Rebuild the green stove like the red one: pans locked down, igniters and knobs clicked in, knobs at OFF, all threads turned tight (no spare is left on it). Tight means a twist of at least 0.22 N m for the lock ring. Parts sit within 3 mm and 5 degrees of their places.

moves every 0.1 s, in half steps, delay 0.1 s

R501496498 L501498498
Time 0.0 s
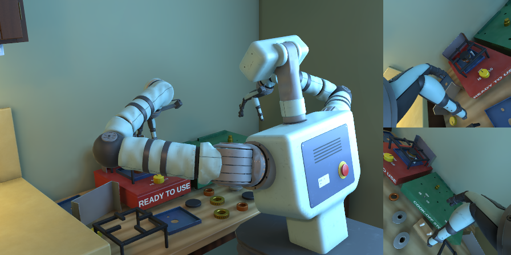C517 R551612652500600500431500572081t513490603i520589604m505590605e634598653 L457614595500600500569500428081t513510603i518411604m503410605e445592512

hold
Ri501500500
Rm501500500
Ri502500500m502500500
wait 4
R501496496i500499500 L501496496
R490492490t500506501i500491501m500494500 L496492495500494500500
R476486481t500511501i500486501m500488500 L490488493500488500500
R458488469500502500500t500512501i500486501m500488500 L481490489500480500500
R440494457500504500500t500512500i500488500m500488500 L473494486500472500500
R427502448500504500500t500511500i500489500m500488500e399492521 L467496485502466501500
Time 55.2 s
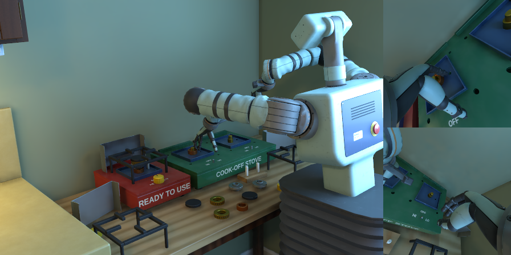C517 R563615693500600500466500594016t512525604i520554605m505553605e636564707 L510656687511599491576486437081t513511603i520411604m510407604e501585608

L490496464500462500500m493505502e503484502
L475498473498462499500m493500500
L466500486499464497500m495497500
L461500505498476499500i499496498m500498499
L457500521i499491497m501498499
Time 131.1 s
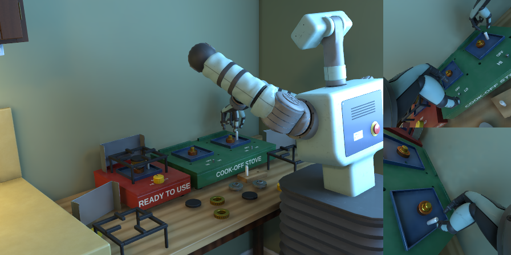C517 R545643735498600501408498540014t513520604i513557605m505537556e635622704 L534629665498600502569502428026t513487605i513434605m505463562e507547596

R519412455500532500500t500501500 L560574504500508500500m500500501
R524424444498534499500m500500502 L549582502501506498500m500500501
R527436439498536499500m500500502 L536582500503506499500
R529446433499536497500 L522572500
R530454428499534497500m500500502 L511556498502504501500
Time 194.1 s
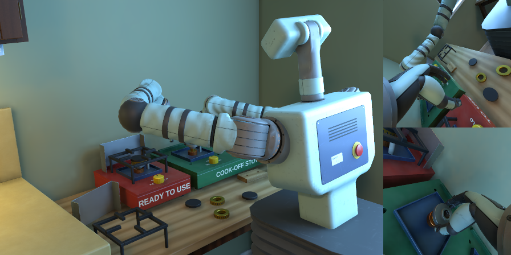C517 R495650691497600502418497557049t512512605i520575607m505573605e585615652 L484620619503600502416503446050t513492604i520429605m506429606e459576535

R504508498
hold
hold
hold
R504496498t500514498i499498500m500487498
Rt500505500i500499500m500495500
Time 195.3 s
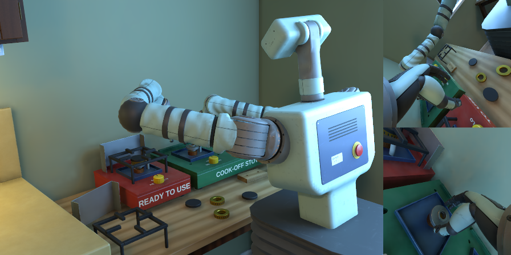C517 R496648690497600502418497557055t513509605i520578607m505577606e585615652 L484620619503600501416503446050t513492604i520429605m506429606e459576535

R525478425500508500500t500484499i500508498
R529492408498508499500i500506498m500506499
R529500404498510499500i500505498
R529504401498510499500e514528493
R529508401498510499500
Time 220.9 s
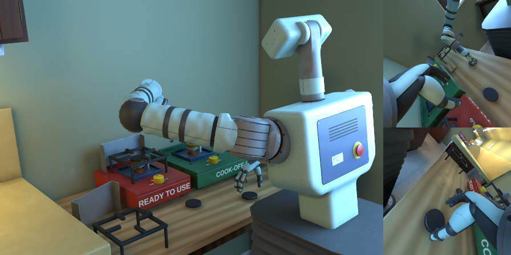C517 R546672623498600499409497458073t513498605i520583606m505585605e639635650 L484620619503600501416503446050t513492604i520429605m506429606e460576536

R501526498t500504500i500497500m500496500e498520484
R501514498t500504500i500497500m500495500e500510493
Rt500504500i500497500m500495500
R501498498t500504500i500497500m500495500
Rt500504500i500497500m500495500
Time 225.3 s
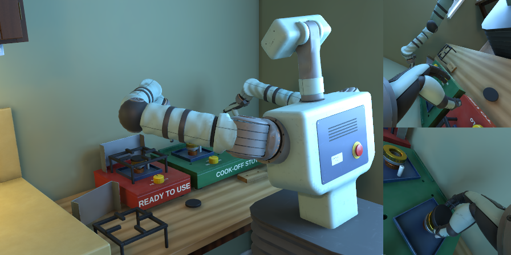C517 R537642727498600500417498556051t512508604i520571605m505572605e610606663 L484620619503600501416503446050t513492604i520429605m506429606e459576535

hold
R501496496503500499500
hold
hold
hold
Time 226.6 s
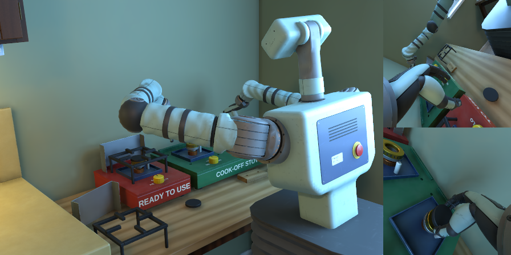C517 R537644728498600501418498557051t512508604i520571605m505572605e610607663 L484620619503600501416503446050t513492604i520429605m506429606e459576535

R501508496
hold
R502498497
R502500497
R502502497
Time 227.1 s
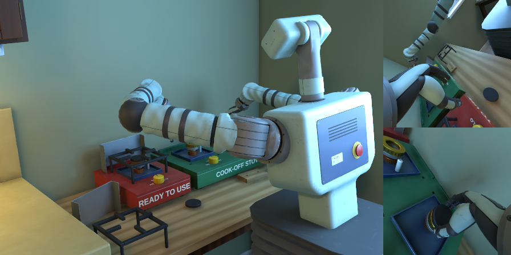C517 R537646728498600500418498557051t512508604i520571605m505572605e609608663 L484620619503600501416503446050t513492604i520429605m506429606e459576535

hold
hold
hold
Rt501510499i500495500m500494499 L502494497500494500500
Rt500499500i500499500m500499500 L501492496500488500500
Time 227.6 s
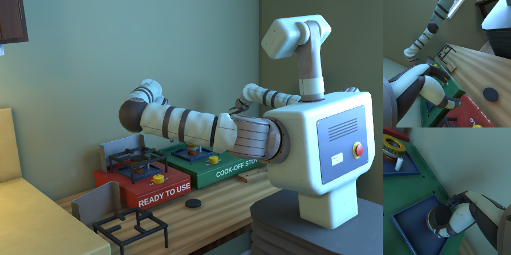C517 R537647728498600500418498557051t512508604i520571605m505572605e609608663 L484620619503600501416503446050t513492604i520429605m506429606e459576535

Ri500501500m500501500 L498490496500480500500
R501492496t500499500i500502500m500502500 L498488496500474500500
R501478496t500499500i500503500m500503500 L496486495500468500500
R500464493t500498500i500503500m500503500 L495488494500464500500
R493458471t500492500i500508500m500508500 L493490493500462500500
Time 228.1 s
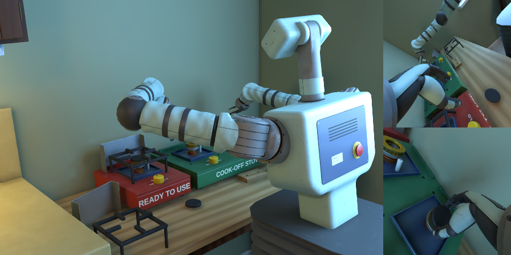C517 R537645728498600500418498557056t512505604i520573605m505574605e609607663 L483617619503600502429503430050t513492604i520429605m506429606e459573531

R482460444t500487500i500513500m500513500 L493490493499464502500
R474472422t500487499i500510500m500513500 L493490493499464502500
R468486405500500500500i500507499m500507500 L492492494500462500500e506474485
R465492399 L492494494500464500500e506474487
R464496396 L492492494499464502500e507474493
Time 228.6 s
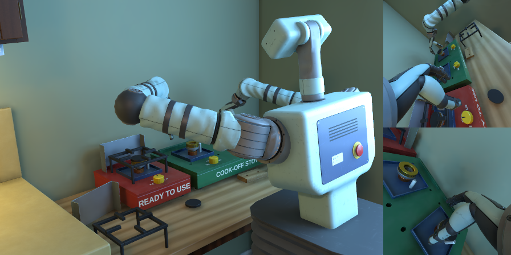C517 R531638712498600501418498557081t512491604i520587605m505588605e615607664 L481616618502600502458502409050t513492604i520429605m506429606e459567524

R463500398 L492494494499464502500
R463500398 L493494493500462500500
R465504399500500500500 L493496493500462500500
R465502399 L492494494500464500500
R465504399 L492494494500464500500
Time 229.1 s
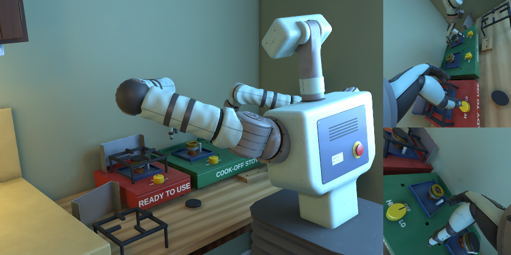C517 R521638684498600502418498557081t512490603i520588605m505588605e614610663 L478615616501600501493501400050t513492604i520429605m506429606e461560521

R464508400 L493496493499462502500
R464510400 L492498494499462502500
R465510401 L492498494500464500500
R465512401 L495496494500464500500
R467514400 L495498494500462500500
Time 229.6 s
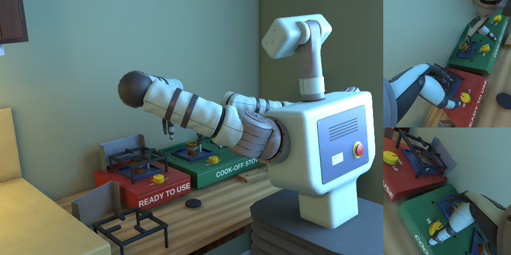C517 R510641657498600502418497557081t512490603i520588605m505588605e602614659 L475615615500600501528501404050t513492604i520429605m506429606e463555521

R468516401 L493498495500462500500e512480518
R467520403500500500500 L492500494498464499500
R466526404 L493500495498464499500
R467530407 L493502495500462500500
R471540410 L496504495499468502500
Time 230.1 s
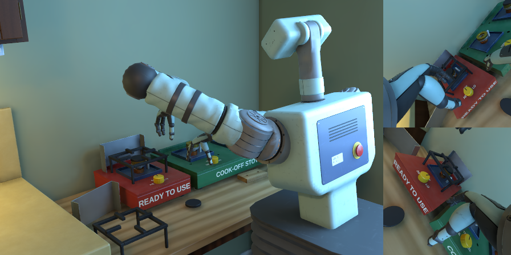C517 R500648630498600502418498558081t512490603i520588605m505588605e585618650 L473615614501600500560500420050t513492604i520429605m506429606e466551525

R475550420 L498504496499474502500
R482558444 L501502498500480500500
R493560471 L503502499500486500500
R501550488
R503534499
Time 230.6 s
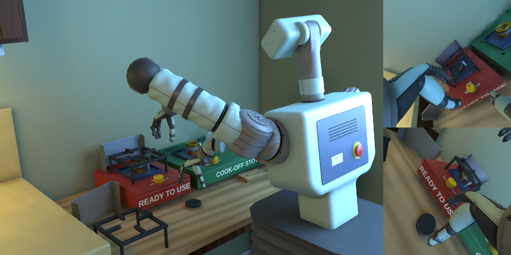C517 R493663612499600502418498558081t512490603i520588605m505588605e576626639 L471617613500600500577500436050t513492604i520429605m506429606e468548530

R502514501 L503496499
R503502499
hold
R503496499
hold
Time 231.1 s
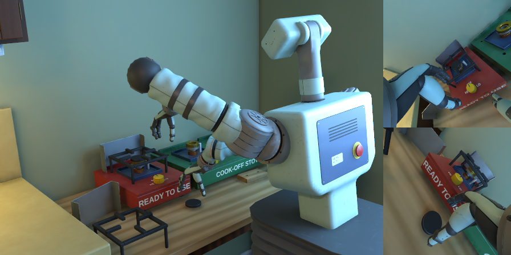C517 R493668612498600502418498557081t512490603i520588605m505588605e577628638 L471617613500600500577500436050t513492604i520429605m506429606e468548530

hold
R503496502
L506498499
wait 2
L503496499
hold
R504506501t500509501i500495501m500495500
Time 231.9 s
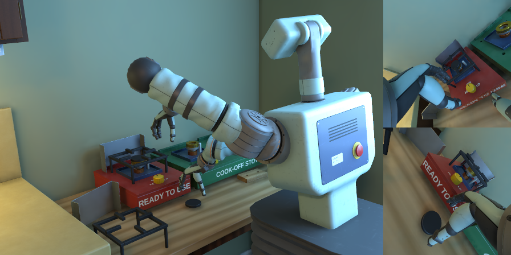C517 R493668612498600501418498557081t512490603i520588605m505588605e577628638 L472617613500600500577500436050t513492604i520429605m506429606e468548530

R506522499502500501500
R507532497i500495501
R504538498t500505500i500496500m500495500
R503534499t500505500i500496500m500495500e502508497
R503524499t500505500m500495500e501502498
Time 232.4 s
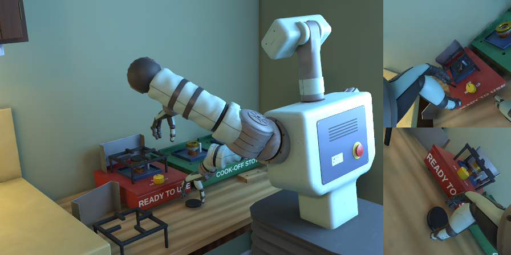C517 R494676612498600502418497557068t513500604i520581606m505582605e578631637 L472617613500600500577500436050t513492604i520429605m506429606e468548530

R503514499t500506500i500497500m500495500
R503504499499500502500t500505500i500497500m500495500
R503498499t500505500i500497500m500495500
Rt500505500i500497500m500495500
Rt500499500i500497500m500495500
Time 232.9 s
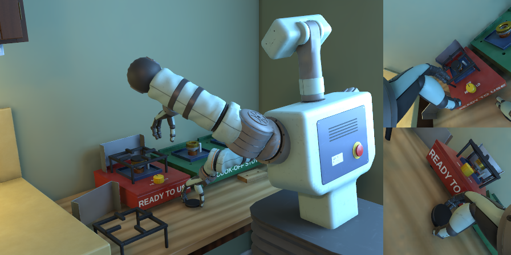C517 R494679612497600502418497557056t513507604i520576606m505575605e579632636 L472617613500600500577500436050t513492604i520429605m506429606e468548530

Rt500499500i500497500m500500499
Ri500497500m500501500
Ri500497500m500501500
Ri500501500
Rt500508500i500498500m500496500
Rt501516499i499494500m500492499
Rt501520498i499491500m500490499
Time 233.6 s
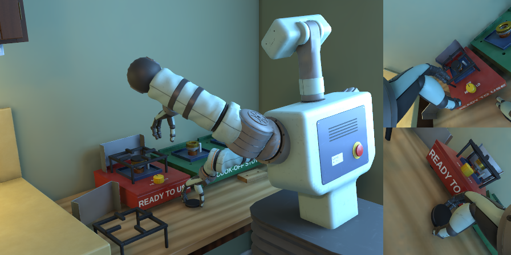C517 R494679612497600502418497557053t513507605i520574606m505573605e579632636 L472617613500600500577500436050t513492604i520429605m506429606e468548530

hold
Rt501519497i499489499m500489498
hold
R503492499
R503482499
R503468499
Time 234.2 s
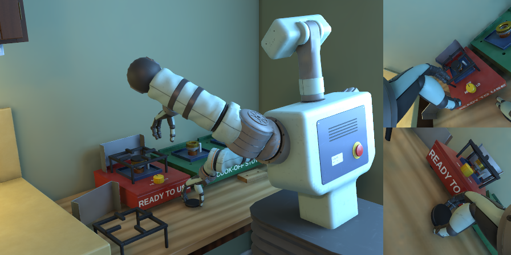C517 R494678612497600502418497557051t513509604i520572605m505572605e579632636 L472617613500600500577500436050t513492604i520429605m506429606e468548530

R503454499
R503438507
R502422518
R503416538e499458530
R502420562e507452539
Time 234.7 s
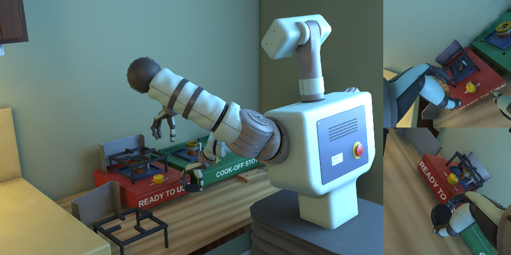C517 R494663615497600502418497557051t513508604i520572605m505572605e578628639 L472617613500600500577500436050t513492604i520429605m506429606e468548530

R502428579
R502438589
R504450594
R504458597
R502464600
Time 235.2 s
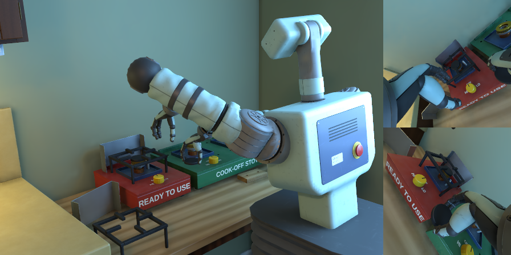C517 R494646638498600502418497557051t513508604i520572605m505572605e583616650 L472617613500600500577500436050t513492604i520429605m506429606e468548530

R503470602
R505474603
R502478603
R502482603
R502488603
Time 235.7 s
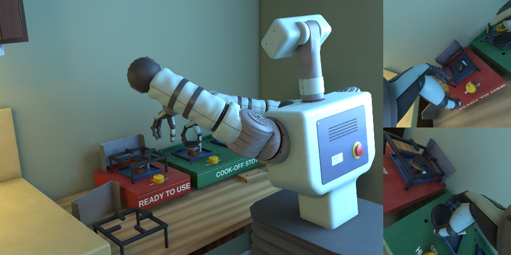C517 R495640667498600501418497557051t513508604i520572605m505572605e588610655 L472617613500600500577500436050t513492604i520429605m506429606e468548530

R502496596
R503502584
R503508563
R502514536
R502512516
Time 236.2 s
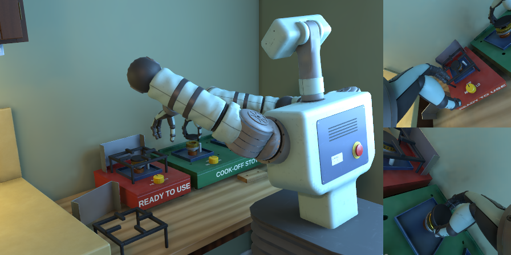C517 R495641690498600501418497557051t513508604i520572605m505572605e586606655 L472617613500600500577500436050t513492604i520429605m506429606e468548530

hold
hold
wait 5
R502496497
hold
Rt500520498i500491500
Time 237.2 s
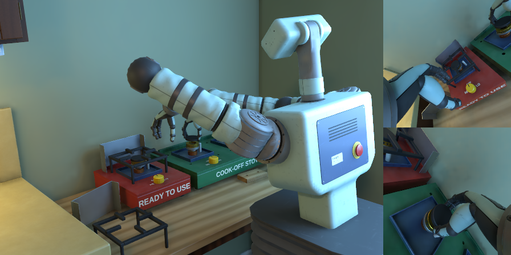C517 R495643692497600502418497557051t513508604i520572605m505572605e586607655 L472617613500600500577500436050t513492604i520429605m506429606e468548530

hold
hold
R504500498497500501500
R503506499
R501508498
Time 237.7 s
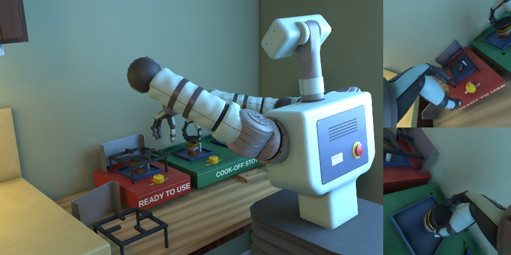C517 R495644692497600501418497558051t512509605i521572606m505572605e586607655 L472617613500600500577500436050t513492604i520429605m506429606e468548530

R502508497499500502500
hold
R504498498
R504500498
R503502499
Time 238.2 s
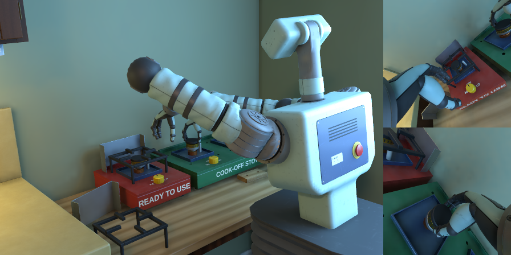C517 R495646692497600500418497558051t512509605i521572606m505572605e586608654 L472617613500600500577500436050t513492604i520429605m506429606e468548530

R501500498
R502498497
hold
Rt502520497m500490499
Rt502515498i499493500m500493499
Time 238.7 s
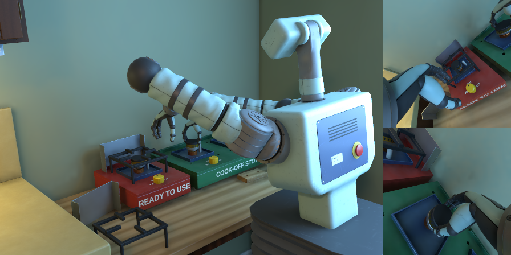C517 R495647692497600500418497557051t512509605i521572606m505572605e586609654 L472617613500600500577500436050t513492604i520429605m506429606e468548530

Rt500505500i500498500m500497500
Rt500499500i500501500m500501500
Rt499499500i500501500
Rt500499500i500502500m500502500
Rt500498500i500502500m500502500
Rt500494500i500506500m500506500
Rt500492500i500506500m500506500
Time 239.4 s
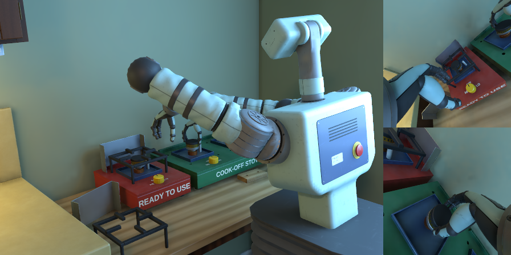C517 R495647692497600500418497558056t512506605i521575606m505575605e586609654 L472617613500600500577500436050t513492604i520429605m506429606e468548530

Ri499504500
hold
Rt501499500
hold
R504494498
R504482498
R501470498
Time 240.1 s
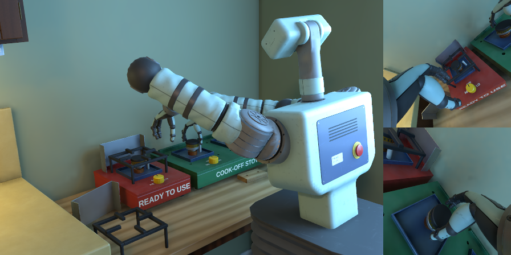C517 R495647692497600500418497557070t513498605i520580606m505580605e586609654 L472617613500600500577500436050t513492604i520429605m506429606e468548530

R501468498
R504472498
R502482497
hold
hold
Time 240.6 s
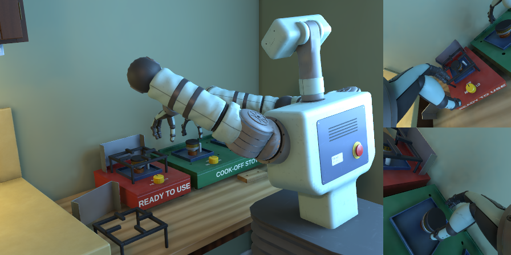C517 R495640692497600500418497558070t513498605i520580606m505580605e586606655 L472617613500600500577500436050t513492604i520429605m506429606e468548530

hold
R514488505500502500500t500504500i500496500m500494500
R529478515500506500500t500510500i500490500m500489500
R550476527502508501500t500511500i500489500m500488500
R569480537502510501500t500510500i500490500m500488500e557496527
